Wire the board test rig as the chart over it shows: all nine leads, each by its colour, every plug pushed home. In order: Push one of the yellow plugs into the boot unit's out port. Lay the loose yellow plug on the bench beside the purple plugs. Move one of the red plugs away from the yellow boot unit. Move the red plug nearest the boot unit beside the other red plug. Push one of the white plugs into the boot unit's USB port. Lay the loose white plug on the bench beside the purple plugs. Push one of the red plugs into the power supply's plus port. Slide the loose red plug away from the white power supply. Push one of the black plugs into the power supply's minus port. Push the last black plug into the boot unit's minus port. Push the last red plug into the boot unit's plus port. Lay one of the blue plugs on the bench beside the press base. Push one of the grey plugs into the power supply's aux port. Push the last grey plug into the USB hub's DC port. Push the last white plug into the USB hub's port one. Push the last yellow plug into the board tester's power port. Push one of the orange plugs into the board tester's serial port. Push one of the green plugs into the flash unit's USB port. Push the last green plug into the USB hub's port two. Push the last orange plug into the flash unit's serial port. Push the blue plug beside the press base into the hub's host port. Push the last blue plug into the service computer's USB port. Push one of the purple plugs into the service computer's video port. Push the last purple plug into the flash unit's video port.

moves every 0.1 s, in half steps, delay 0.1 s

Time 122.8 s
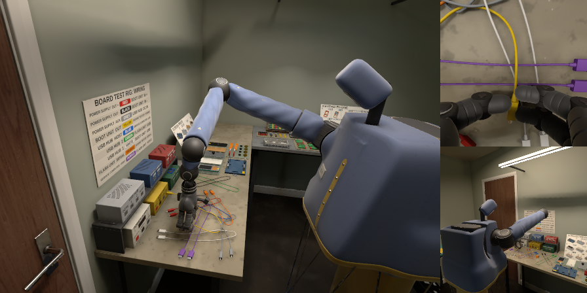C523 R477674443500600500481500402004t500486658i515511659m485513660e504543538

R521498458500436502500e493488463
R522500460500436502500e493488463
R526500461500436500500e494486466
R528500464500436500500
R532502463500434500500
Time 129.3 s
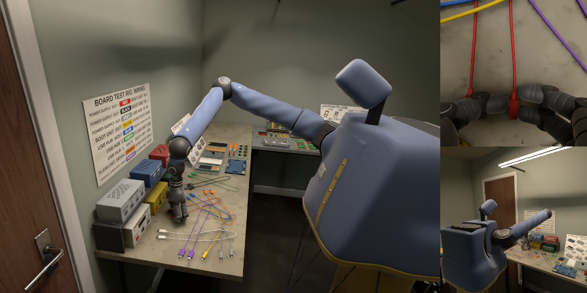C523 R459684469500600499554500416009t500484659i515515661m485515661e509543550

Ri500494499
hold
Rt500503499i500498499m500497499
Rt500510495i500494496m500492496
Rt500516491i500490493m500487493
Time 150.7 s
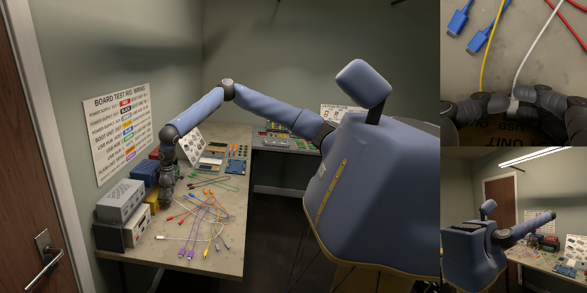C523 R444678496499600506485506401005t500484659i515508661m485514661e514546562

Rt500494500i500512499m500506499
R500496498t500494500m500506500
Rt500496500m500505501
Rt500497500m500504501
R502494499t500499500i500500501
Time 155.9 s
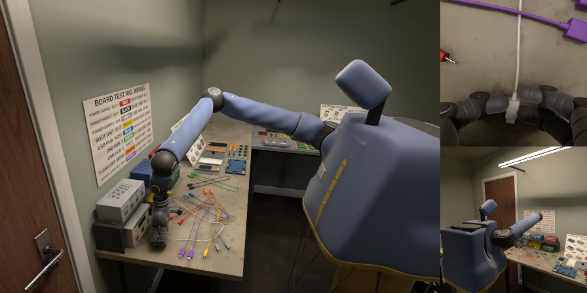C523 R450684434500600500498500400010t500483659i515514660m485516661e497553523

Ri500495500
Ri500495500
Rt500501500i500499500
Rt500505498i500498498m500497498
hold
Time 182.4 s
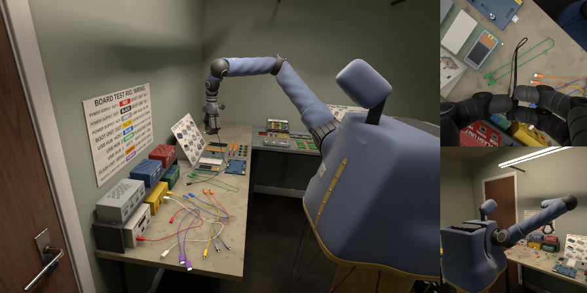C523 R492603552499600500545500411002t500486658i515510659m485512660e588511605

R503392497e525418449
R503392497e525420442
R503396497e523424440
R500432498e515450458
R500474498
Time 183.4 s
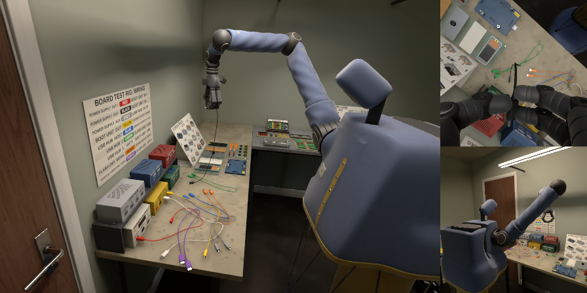C523 R492571552500600500545500411002t500486658i515510659m485512660e597486588

Re496498507
Re493494511
R502500499e492492515
Re494492517
Re494490517
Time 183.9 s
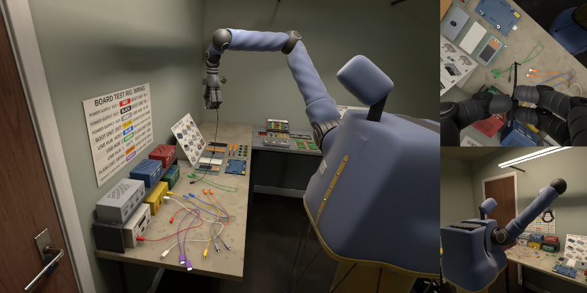C523 R492571552500600500545500411002t500486658i515510659m485512660e596484589

Re492488516
Re492486516
Re491484518
Re491484520
Re491484518
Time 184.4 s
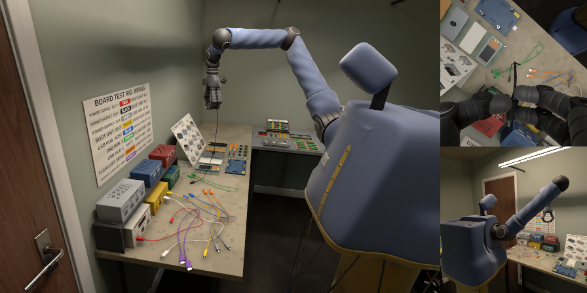C523 R493571552500600500545500411002t500486658i515510659m485512660e595478593

Re492484516
Re490484516
Re489484518
Re489484518
R500496498e490482516
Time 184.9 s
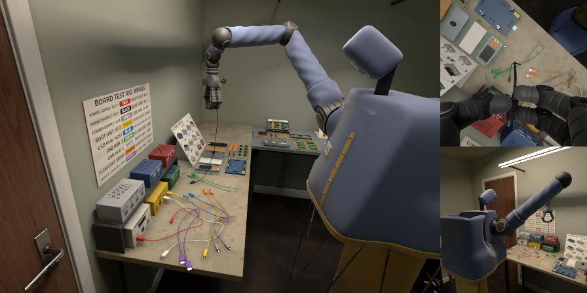C523 R493571552500600500545500411002t500486658i515510659m485512660e592472597

Re490482514
R503496497e490484514
Re493488513
Re493492511
Re493494511
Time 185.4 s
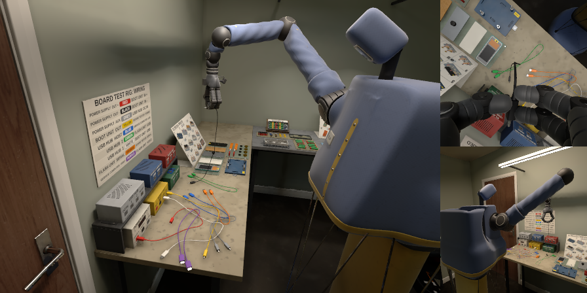C523 R492571552500600500545500411002t500486658i515510659m485512660e590466599

hold
Re496498507
R503494497
hold
hold
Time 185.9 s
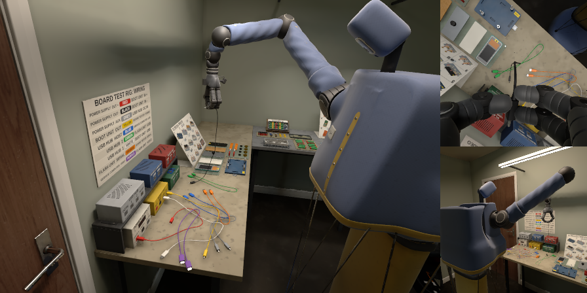C523 R492571552500600500545500411002t500486658i515510659m485512660e589464601

hold
R502452499500502500500e500512510
R502406499e508498502
R503390497e514472485
R503392495e513458472
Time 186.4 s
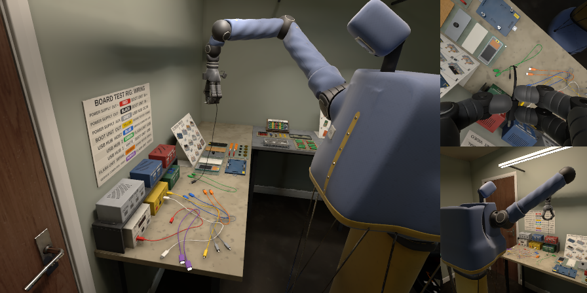C523 R492562552500600500544500410002t500486658i515510659m485512660e590464601

R503400495e513452466
R501414494e514448462
R501432496e511454464
R502450499e509468471
R502472499e504484484
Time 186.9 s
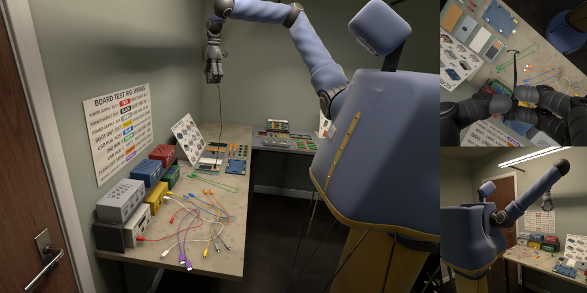C523 R492537552500600500544500410002t500486658i515510659m485512660e595450592

hold
hold
hold
hold
hold
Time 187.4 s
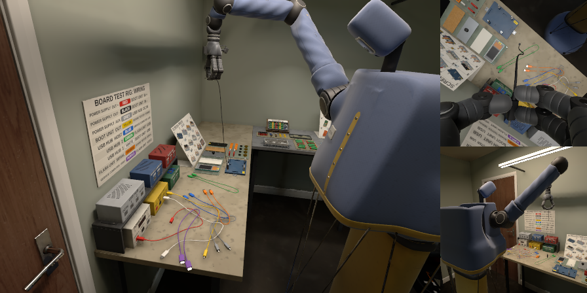C523 R492534552500600500544500410002t500486658i515510659m485512660e596448590

R505496495
R505496495
R503496495
hold
hold
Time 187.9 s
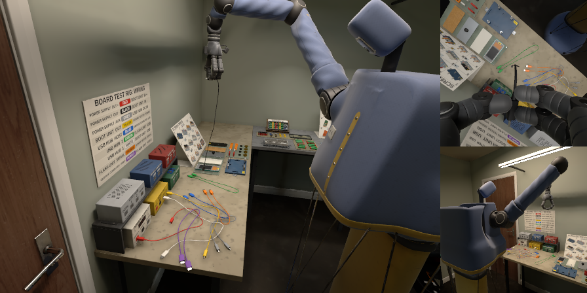C523 R493534552500600500544500410002t500486658i515510659m485512660e596448590

hold
hold
hold
hold
hold
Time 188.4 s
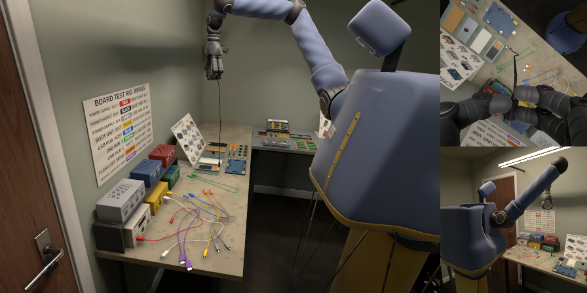C523 R493534552500600500544500410002t500486658i515510659m485512660e596448590

hold
hold
hold
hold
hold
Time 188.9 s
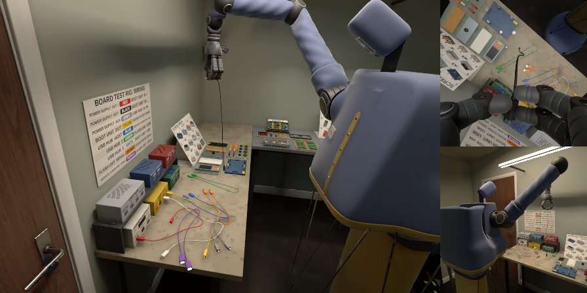C523 R493534552500600500544500410002t500486658i515510659m485512660e596448590

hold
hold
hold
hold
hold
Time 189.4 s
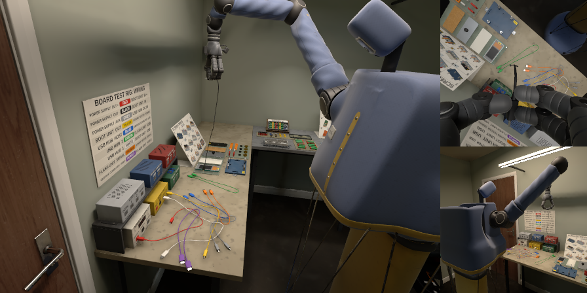C523 R493534552500600500544500410002t500486658i515510659m485512660e596448590

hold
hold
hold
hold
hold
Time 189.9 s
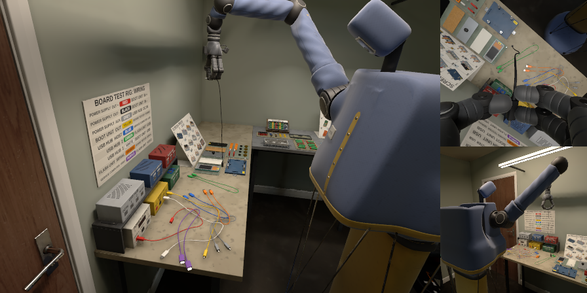C523 R493534552500600500544500410002t500486658i515510659m485512660e596448590

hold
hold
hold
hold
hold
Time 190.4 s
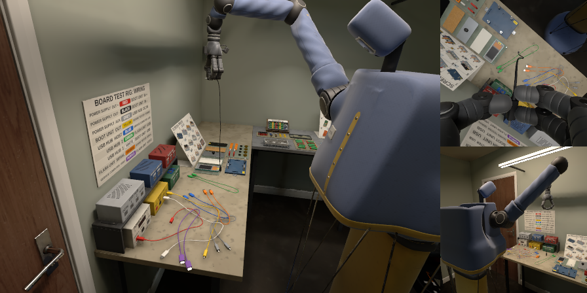C523 R493534552500600500544500410002t500486658i515510659m485512660e596448590

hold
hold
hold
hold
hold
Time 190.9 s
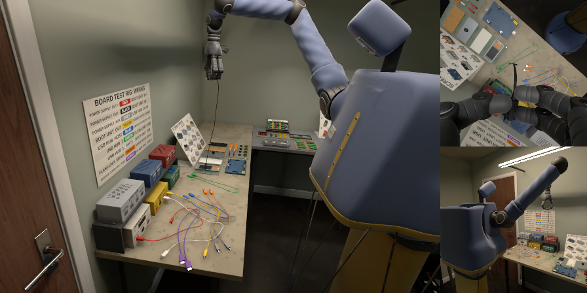C523 R493534552500600500544500410002t500486658i515510659m485512660e596448590

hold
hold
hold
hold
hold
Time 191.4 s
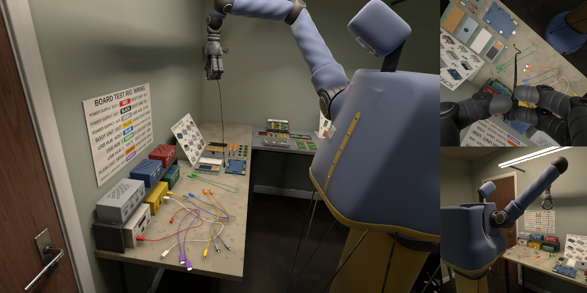C523 R493534552500600500544500410002t500486658i515510659m485512660e596448590

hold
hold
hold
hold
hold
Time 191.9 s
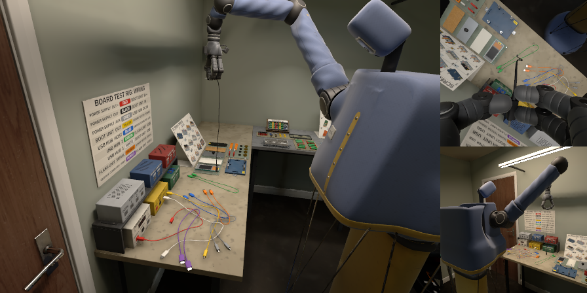C523 R493534552500600500544500410002t500486658i515510659m485512660e596448590

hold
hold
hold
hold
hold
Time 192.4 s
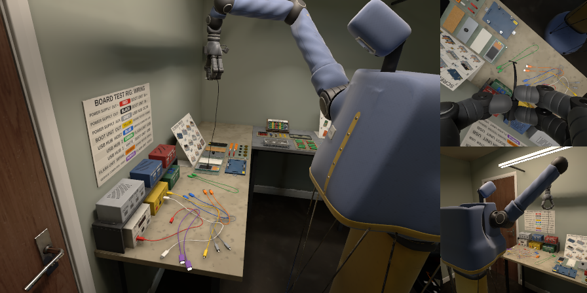C523 R493534552500600500544500410002t500486658i515510659m485512660e596448590

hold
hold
R518504461500492500500
R532510423500484500500
R538512404502480500500e497496495
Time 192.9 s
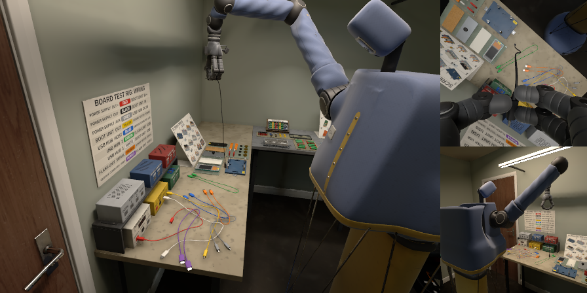C523 R493534551500600500545500411002t500486658i515510659m485512660e596448590

R540514399500480500500e494492490
R540516397498480500500e491496494
R538516398498478500500e487498493
R537516400498478500500e484496490
R537520400498478500500e478496488
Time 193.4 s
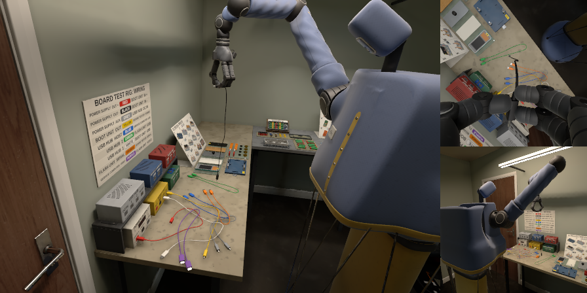C523 R503539525500600501561501421002t500486658i515510659m485512660e594445586

R531528401498480500500e468498486
R518540403496482499500e455502481
R497556415496490499500
R479570429
R469578434e418522475
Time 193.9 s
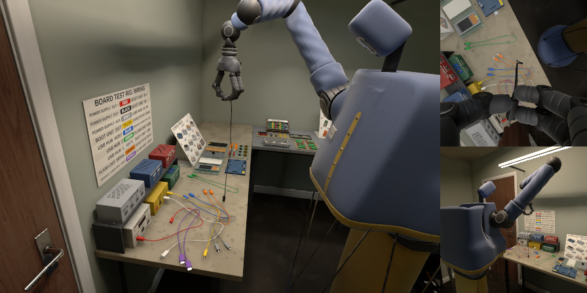C523 R510550497500600502575501433003t500486658i515510659m485512660e582442577

R465578435e417522469
R465576435e416526464
R465574433e417530461
R465574433e416534458
R465576433e417536454
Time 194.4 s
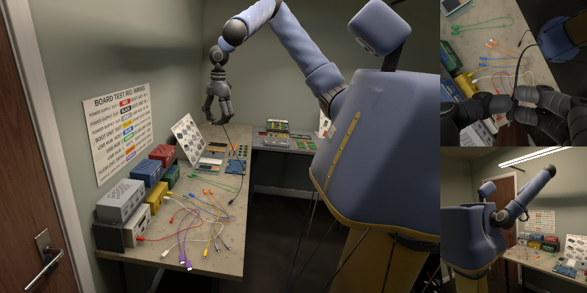C523 R500572480501600501575500433003t500486658i515510659m485512660e558447564

R467576434e418538450
R468576432e420542449
R468576432e423544446
R470576433e426548442
R470576433e428550441
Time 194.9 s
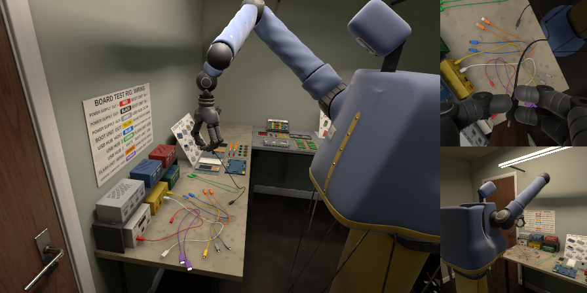C523 R490594462501600501575500434003t500486658i515510659m485512660e535456548

R468576432
R465576435
R461576443500502502500
R460572455500516502500e446560451
R457566465499530504500e453558464
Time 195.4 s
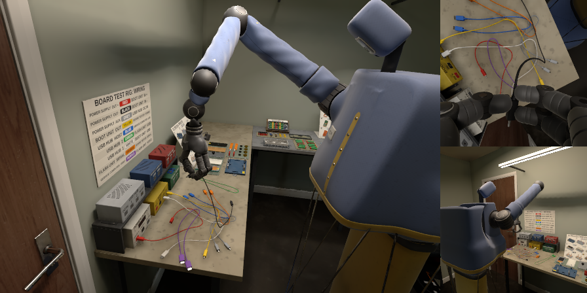C523 R481613446501600501575500433003t500486658i515510659m485512660e517470530

R455562472499534504500e457562473
R452564478500534502500e460566478
R452564480498536501500e462568478
R451562481500536502500
R451560483500536502500
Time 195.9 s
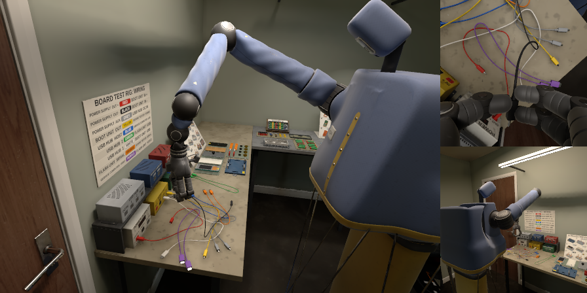C523 R469632438501600501553500415003t500486658i515510659m485512660e505487520

R452562486500534502500
R450562494500534502500
R451564500500536502500e477566484
R456560503500532502500
R465548501501526504500
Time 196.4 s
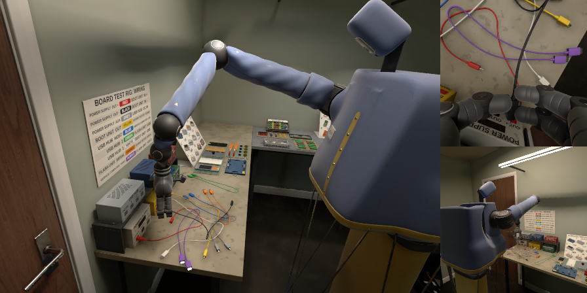C523 R453652435502600500518500402003t500486658i515510659m485512660e498505515

R481526501501516504500
hold
hold
hold
R500498498
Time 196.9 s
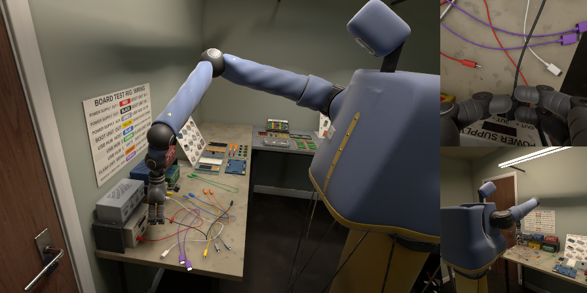C523 R448659436500600500506500400003t500486658i515510659m485512660e496511514

hold
R500498500
R498498500
hold
hold
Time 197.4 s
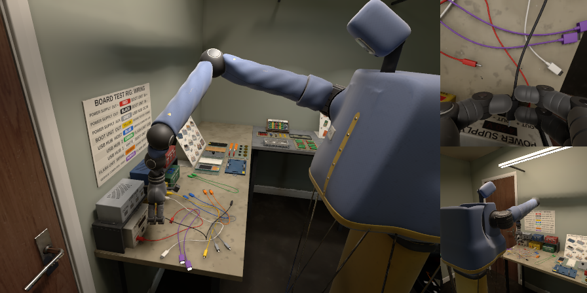C523 R447659436500600500506500400003t500486658i515510659m485512660e496511514

R502498499
R502504499
R500522500498504500500
R498542501496510499500
R497554503494512499500
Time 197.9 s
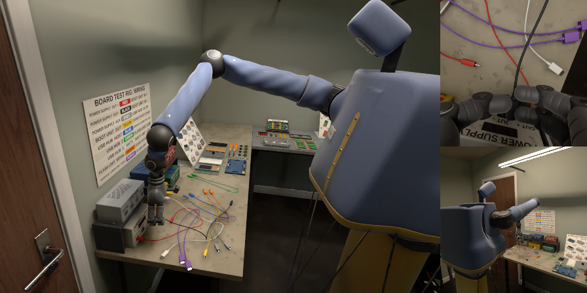C523 R447661436500600500505500400003t500486658i515510659m485512660e495514514

R498554501494512500500e492568523
R498546501496512501500e494568523
R500534502498508501500e496554516
R500516500
hold
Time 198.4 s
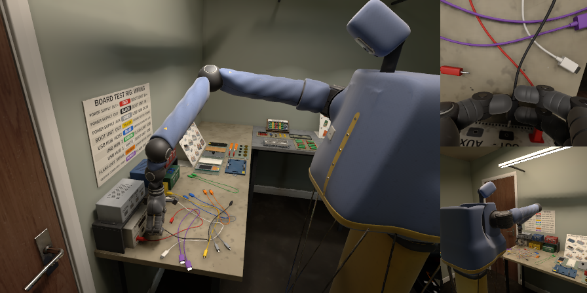C523 R446675437501600496494496400003t500486658i515510659m485512660e494529519

hold
hold
hold
hold
hold
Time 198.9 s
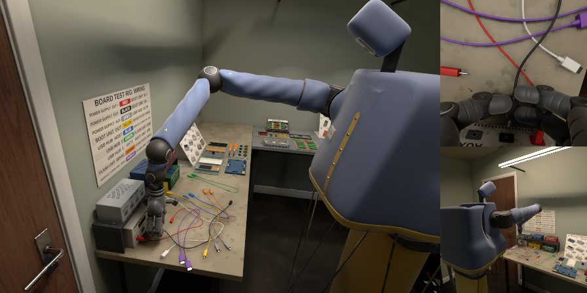C523 R446676437500600495494495400003t500486658i515510659m485512660e494530520

hold
hold
R490498500
R479500501500502498500
R477502500
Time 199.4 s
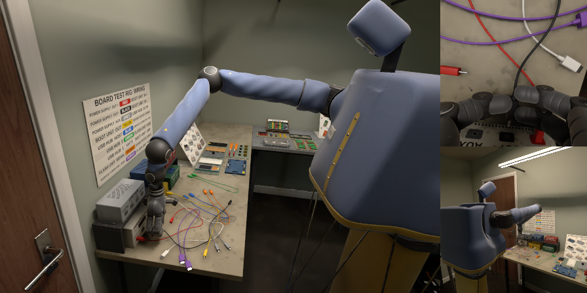C523 R445676437500600495494495400003t500486658i515510659m485512660e493530519

R481504501
R485504502
R489504501
R494504499
R496502499501500502500
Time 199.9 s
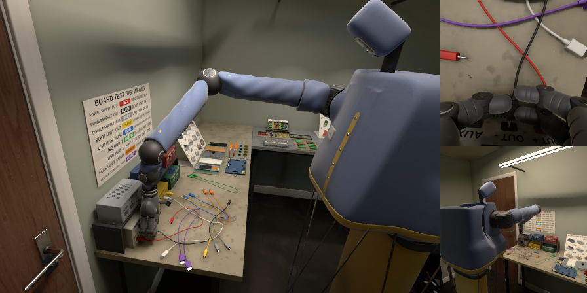C523 R439677438501600496493496400003t500486658i515510659m485512660e493532517

R494500499
R494498499
R494496499500500500500
R492496500
hold
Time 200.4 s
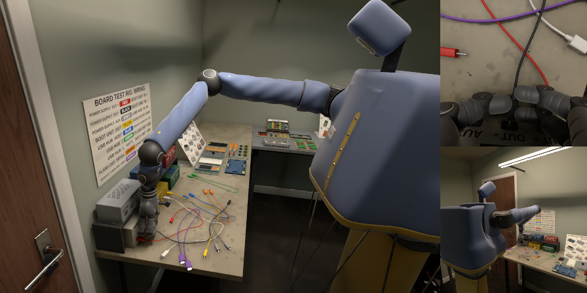C523 R438678438501600496493496400002t500486658i515510659m485512660e493533516

hold
R496498499t500514492i500489495m500488494
R500498498t500512493i500491496m500489495
R498498500
R496498499
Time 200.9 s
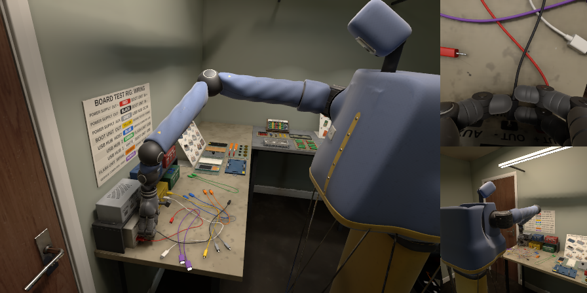C523 R438678438500600496493496400003t500486658i515510659m485512660e493533517

hold
Rt500514492i500490495m500488494
hold
Rt500514491i500489494m500487493
hold
R496494499t500515490i500488493m500486492
R496490499
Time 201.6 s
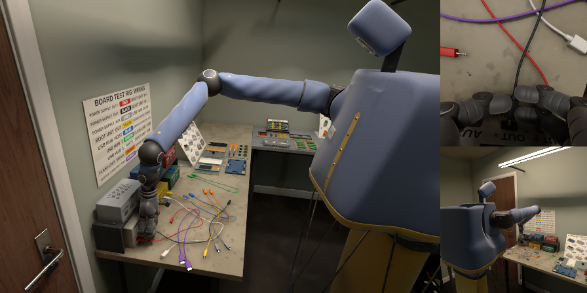C523 R438678438500600496493496400002t500486659i515510659m485512660e493533517

hold
R494492500t500514492i500489495m500488494
hold
Rt500515491i500489494m500487493
hold
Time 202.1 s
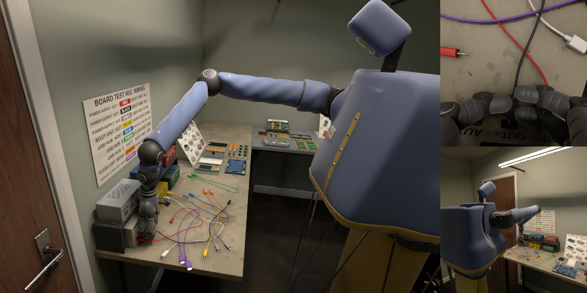C523 R438678438501600496493496400002t500486659i515510660m485512661e493533517

Rt500516489i500487493m500485492
hold
R494498499
R496502499t500517488i500486492m500484491
hold
R494500500t500515490i500488493m500487493
Rt500512492i500490494m500489494e499498489
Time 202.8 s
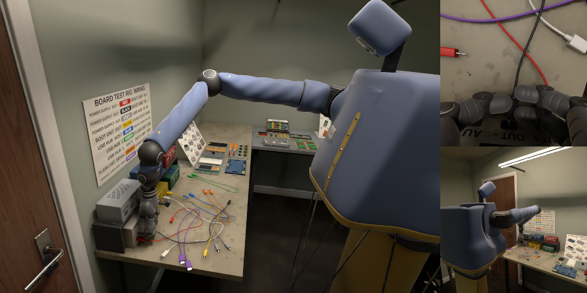C523 R438678438500600496493496400002t500487659i515510660m485512660e493533517

Rt500510494i500492496m500491496
Rt500508496i500494497m500492497
R494498500t500506496i500495497m500494497
hold
R496496501
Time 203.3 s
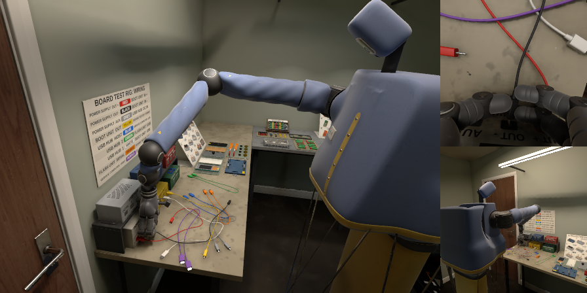C523 R438678438500600496494496400003t500486659i515510661m485512661e493532516

R496490499t500508495i500494496m500492496
R496488499
hold
R494492499t500510494i500493496m500491495
hold
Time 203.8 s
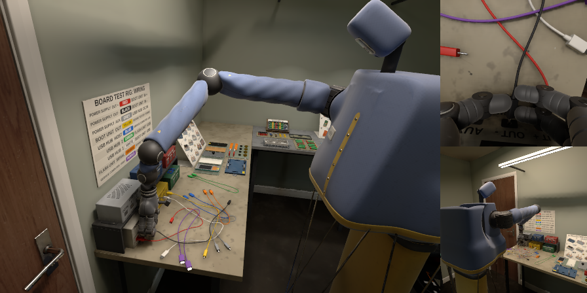C523 R438677438501600496493496400003t500486660i515510660m485512661e493531516

hold
Rt500511493i500492496m500491496
hold
Rt500512492i500491495m500490495
R500496498
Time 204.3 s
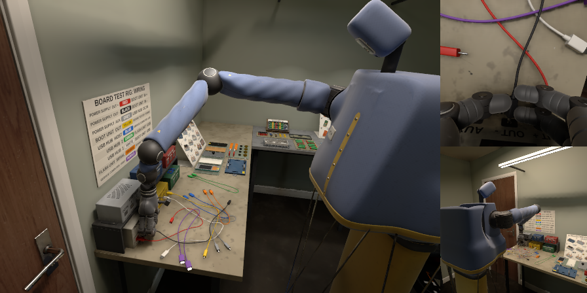C523 R438677438501600496493496400003t500486660i515510660m485512660e493531516

R509496498t500513491m500489495
R511498497500502502500
R507500498500504502500t500514491i500490495
R502500499500504500500
R500500498t500515490i500489494m500488494
